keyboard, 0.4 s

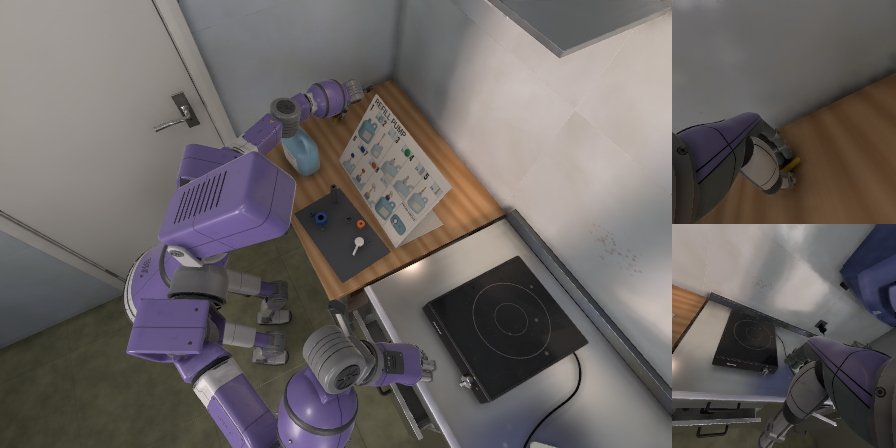R 78 713 74, 0 100 0, 100 0 0, 96, tips 15 -12 123, 21 106 124, 4 106 125, -13 107 122. L -35 1055 1061, 0 100 0, 63 0 -78, 20, tips 15 -29 124, 24 -64 125, 7 -64 125, -10 -40 66. Base. Camera 1870, -4 88 46, 100 5 0

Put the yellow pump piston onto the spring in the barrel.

L> f1 x12 thumb 0 -6 0 index 0 7 1 middle 0 8 0
